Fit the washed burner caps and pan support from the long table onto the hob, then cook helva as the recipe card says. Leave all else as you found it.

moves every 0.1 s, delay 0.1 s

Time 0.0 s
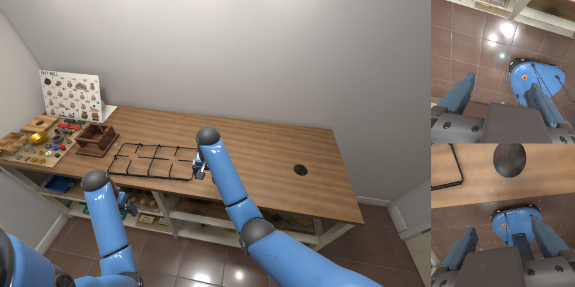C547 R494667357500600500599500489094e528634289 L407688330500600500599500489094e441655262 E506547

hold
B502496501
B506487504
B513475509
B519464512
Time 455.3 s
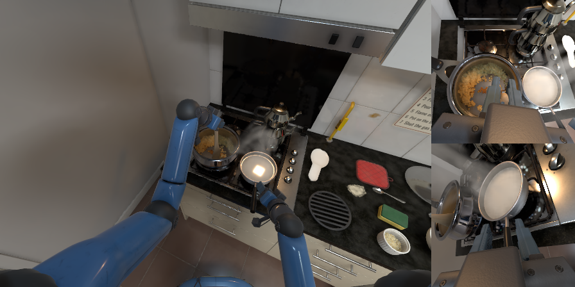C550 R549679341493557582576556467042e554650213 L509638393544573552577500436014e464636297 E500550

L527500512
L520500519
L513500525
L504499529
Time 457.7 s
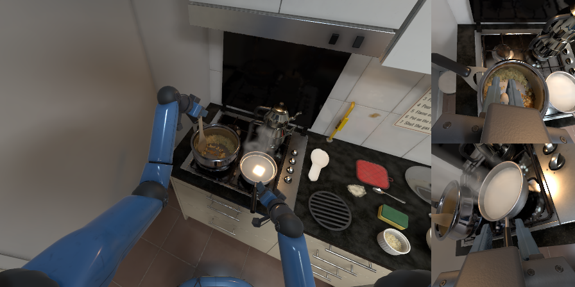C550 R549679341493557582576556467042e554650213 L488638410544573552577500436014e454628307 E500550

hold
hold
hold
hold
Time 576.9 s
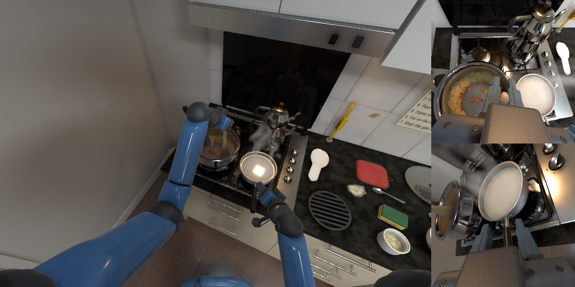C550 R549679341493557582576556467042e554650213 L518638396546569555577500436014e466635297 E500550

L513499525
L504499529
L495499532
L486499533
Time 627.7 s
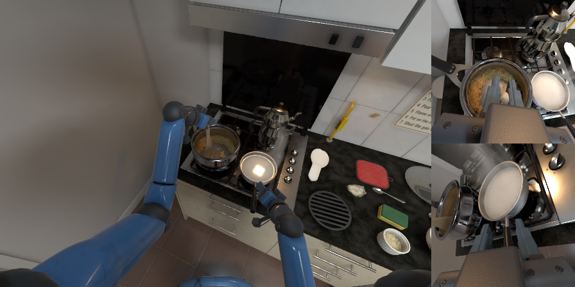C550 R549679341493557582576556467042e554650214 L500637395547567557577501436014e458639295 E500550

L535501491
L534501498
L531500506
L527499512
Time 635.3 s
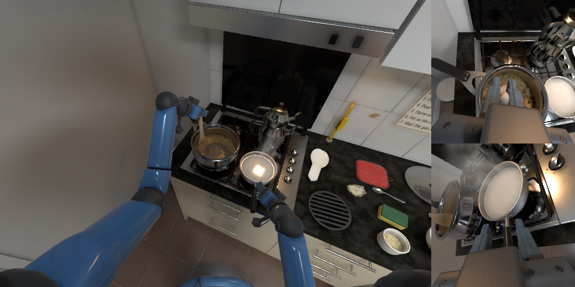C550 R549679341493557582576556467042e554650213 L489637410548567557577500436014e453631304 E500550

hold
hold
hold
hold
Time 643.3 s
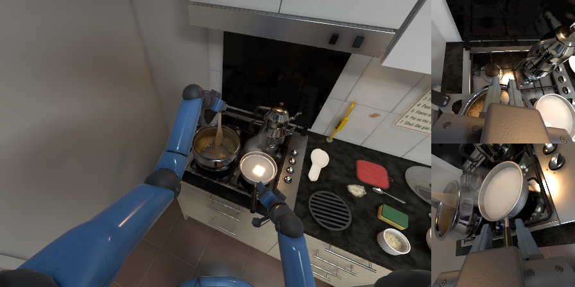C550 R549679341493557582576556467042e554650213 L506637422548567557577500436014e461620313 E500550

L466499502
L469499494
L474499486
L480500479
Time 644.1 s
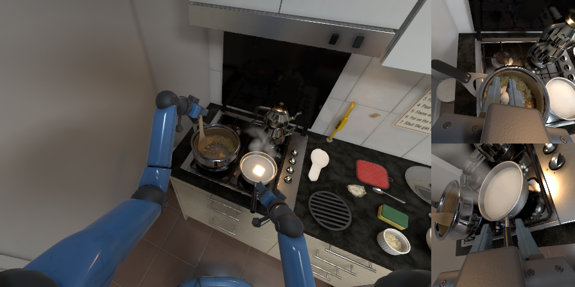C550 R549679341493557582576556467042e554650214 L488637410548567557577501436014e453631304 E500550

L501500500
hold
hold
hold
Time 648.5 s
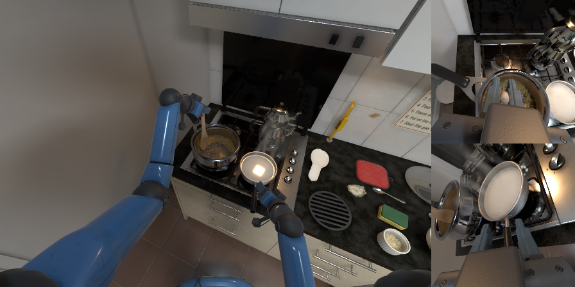C550 R550679341493557582576556467042e554650213 L491637411547567557577501436014e454630305 E500550

L516500474
L521500478
L523500483
L523500490
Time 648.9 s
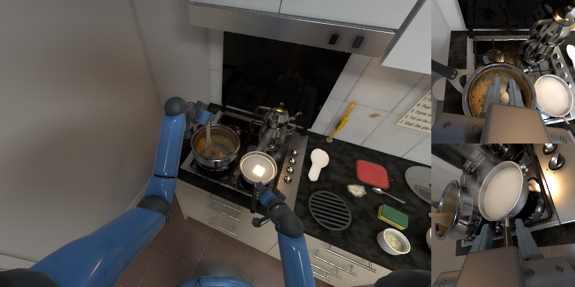C550 R549679341493557582576556467042e554650213 L499637402548567557577501436014e457635299 E500550

L522500495
L520500501
L515500505
L511499508
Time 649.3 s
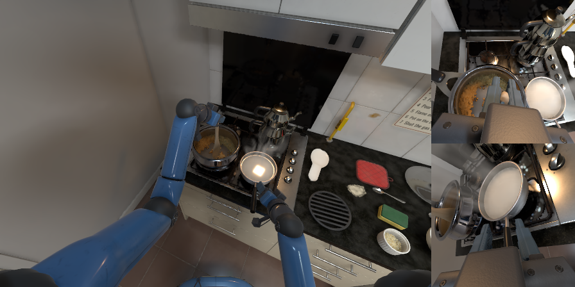C550 R549679341493557582576556467042e554650213 L508638401547567557577500436014e461634299 E500550

L507499510
L504500511
L501500511
L499499510501500499500
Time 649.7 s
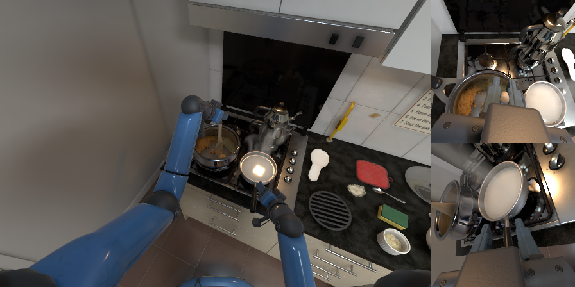C550 R549679341493557582576556467042e554650213 L510637407548567557577500436014e463631302 E500550

L498499510
L497499511500500500500
L495499511
L493500512
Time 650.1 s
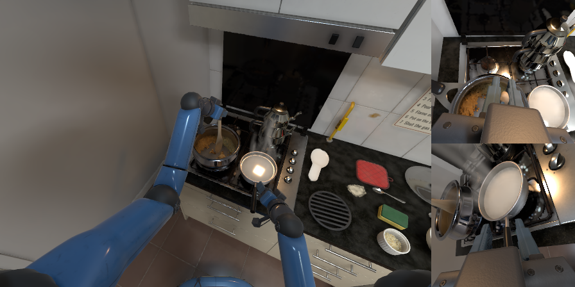C550 R549679341493557582576556467042e554650213 L509637411548567557577500436014e462629306 E500550

L491500513
L487499512
L482499510
L480499507
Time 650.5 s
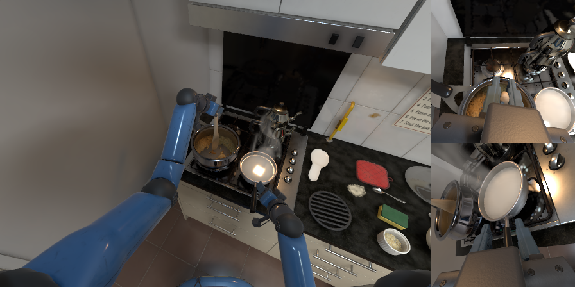C550 R549679341493557582576556467042e554650213 L503637416548566557577500436014e460626309 E500550

L479500503
L479500497
L480500491
L485499484
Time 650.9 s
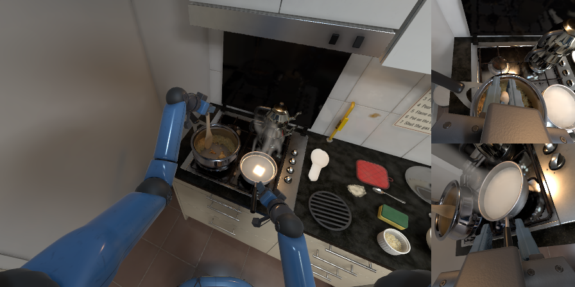C550 R549679341493557582576556467042e554650213 L494638415548566557577500436014e455627308 E500550

L491499479
L498500475
L506500472
L515500471
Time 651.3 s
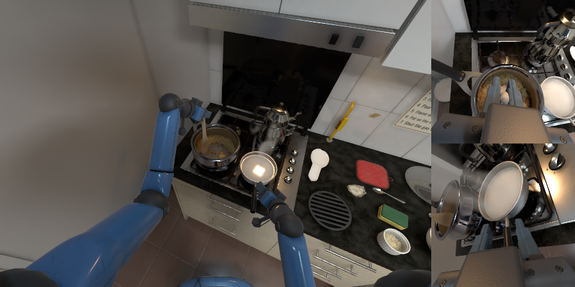C550 R550679341493557582576556467042e554650213 L493637405548566557577500436014e455634300 E500550

L522500472
L528500476
L532500482
L534499489
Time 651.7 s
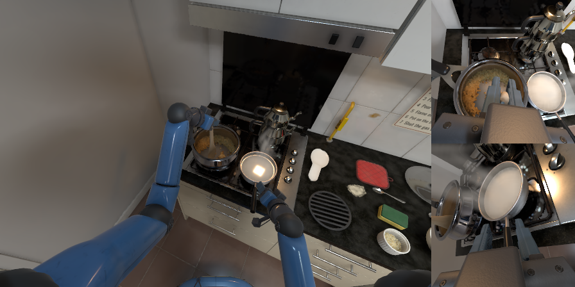C550 R549679341493557582576556467042e554650213 L504637395548566557577500436014e459639294 E500550

L534500496
L531500505
L526499512
L520499520
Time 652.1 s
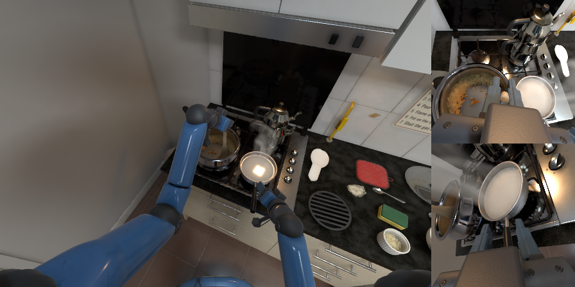C550 R549679341493557582576556467042e554650213 L519637397548567557576500436014e465636296 E500550

L513499525
L504499529
L495499532
L486499533
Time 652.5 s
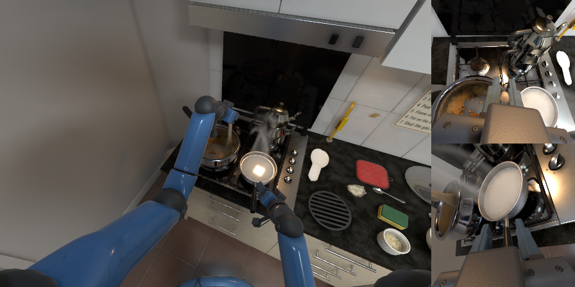C550 R549679341493557582576556467042e554650213 L521637408548567557576500436014e467628305 E500550

L480499532
L473499529
L468499524
L465500516
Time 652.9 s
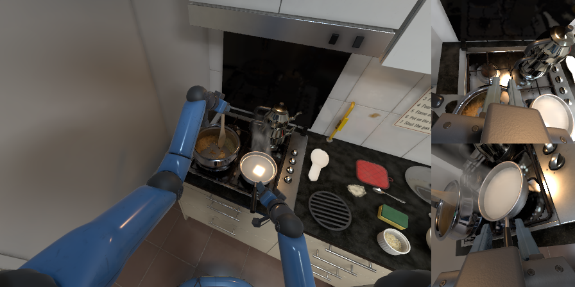C550 R549679341493557582576556467042e554650213 L510637421548567557576500436014e463620313 E500550

L464499509
L466499502
L469499495
L474500486
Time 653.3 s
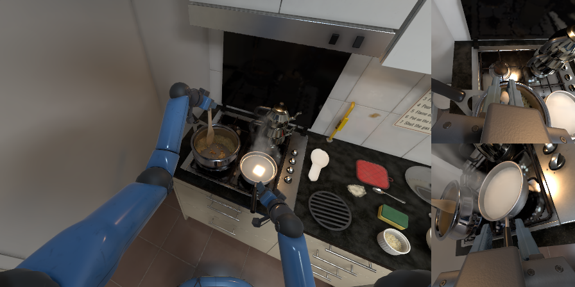C550 R549679341493557582576556467042e554650213 L495637423548566557577500436014e456621313 E500550

L479500479
L487500474
L495500472
L499500482
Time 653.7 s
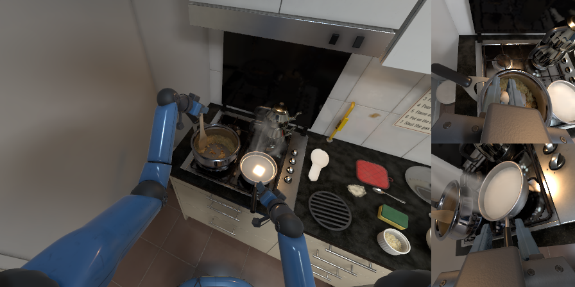C550 R550679341493557582576556467042e554650213 L489637412548566557577500436014e453630305 E500550

hold
hold
L500500501
hold
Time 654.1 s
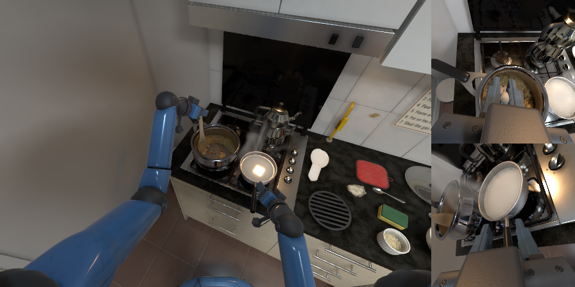C550 R549679341493557582576556467042e554650213 L489638411548567557576500436014e453631304 E500550

hold
L500499499
hold
hold
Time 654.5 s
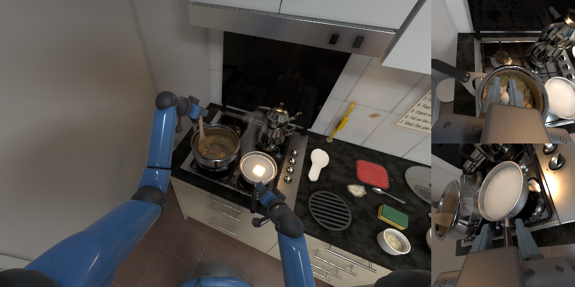C550 R549679341493557582576556467042e554650213 L489637411548566557577500436014e453631305 E500550

hold
hold
hold
L506499485
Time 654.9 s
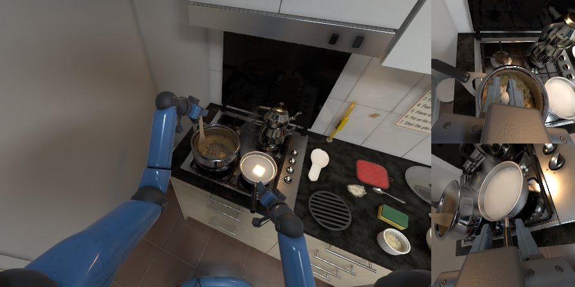C550 R549679341493557582576556467042e554650213 L489637410548566557577500436014e453631304 E500550

L513499471
L520500467
L527499470
L532500476
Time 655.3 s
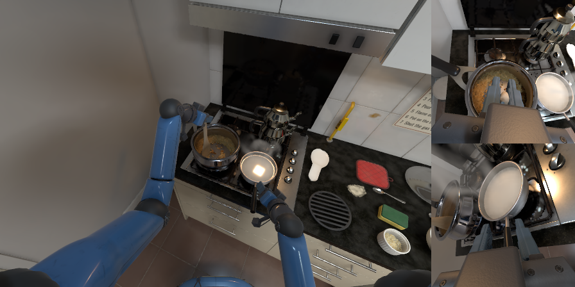C550 R550679341493557582576556467042e554650214 L497637398548566558577500436014e456638296 E500550

L534500482
L535500490
L534501498
L531500506
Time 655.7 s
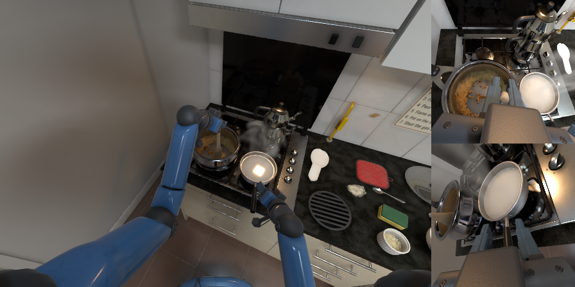C550 R549679341493557582576556467042e554650213 L512638393548567557577500436014e462638294 E500550

L526499512
L520499520
L513499526
L504499530
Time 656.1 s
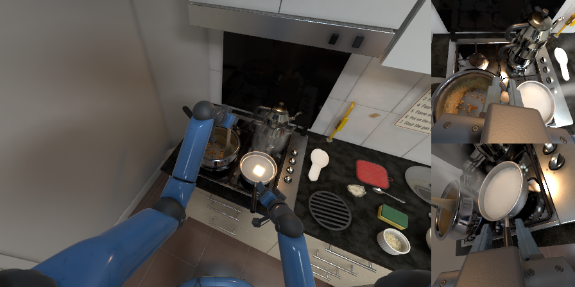C550 R549679341493557582576556467042e554650213 L521637401548567557576500436014e467632300 E500550

L495499532
L486499533
L479499531
L472499528
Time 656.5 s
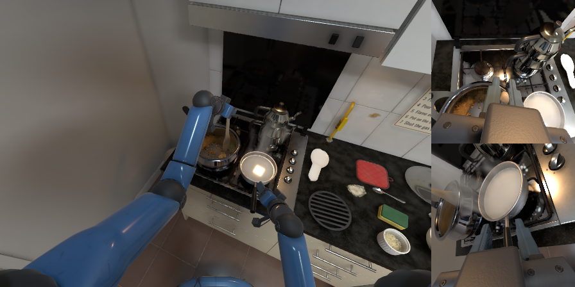C550 R549679341493557582576556467042e554650213 L517638415548567557576500435014e466623309 E500550

L468499523
L466499516
L465500509
L467499500
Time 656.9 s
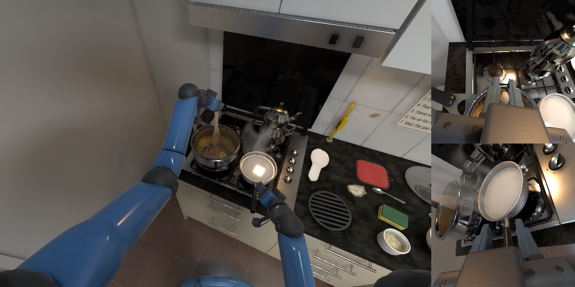C550 R549679341493557582576556467042e554650213 L502637423548566557576500436014e459620314 E500550

L471499492
L478499485
L484500479
L492500475
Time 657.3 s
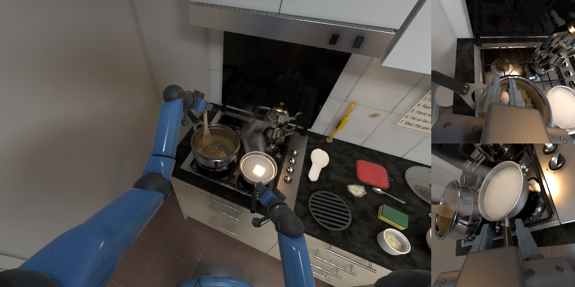C550 R550679341493557582576556467042e554650213 L492637417548566557577500436014e454626309 E500550

L500500472
L509500472
L516500474
L521500478
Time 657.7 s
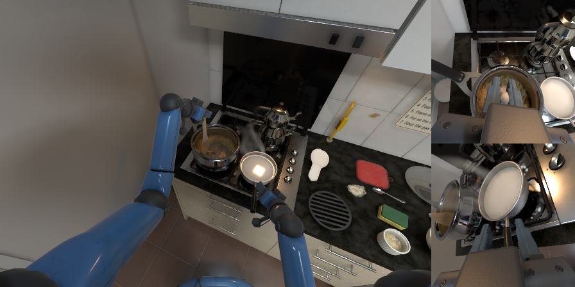C550 R550679341493557582576556467042e554650213 L495637406548566557577500436014e455634301 E500550

L523500483
L523500490
L522500495
L519499501
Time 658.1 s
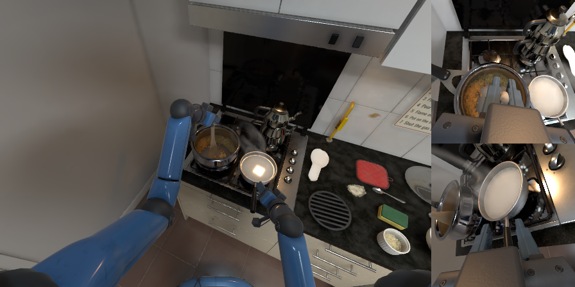C550 R549679341493557582576556467042e554650213 L504637400548567557577500436014e459636298 E500550

L515499505
L511500508
L507499510
L504499511
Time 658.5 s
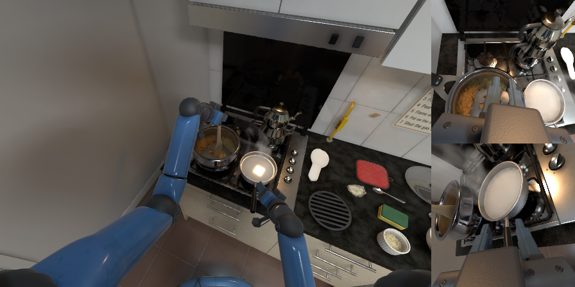C550 R549679341493557582576556467042e554650213 L510637404548567557577500436014e462633301 E500550

L502500511
L499499510
L498499510
L497499511
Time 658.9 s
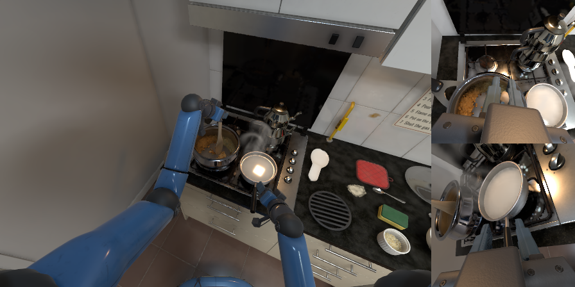C550 R549679341493557582576556467042e554650213 L510637408548566557576500436014e462630304 E500550

L495500511
L492500511
L490499512
L487500512
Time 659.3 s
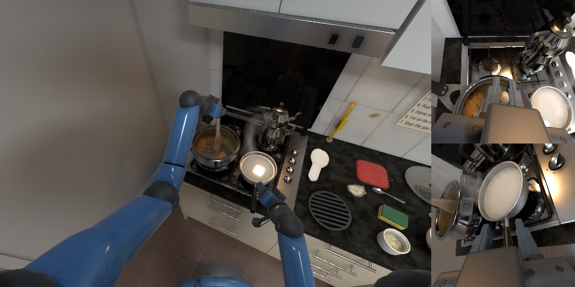C550 R549679341493557582576556467042e554650213 L507637414548567557576500436014e461627307 E500550

L483499511
L480499507
L479500503
L479500497
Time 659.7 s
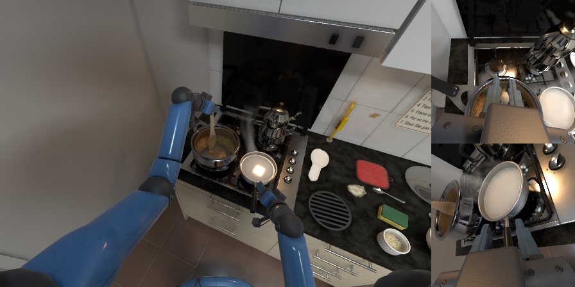C550 R549679341493557582576556467042e554650213 L499637417548566557576500436014e458626309 E500550

L480499491
L485499484
L491499479
L499500475
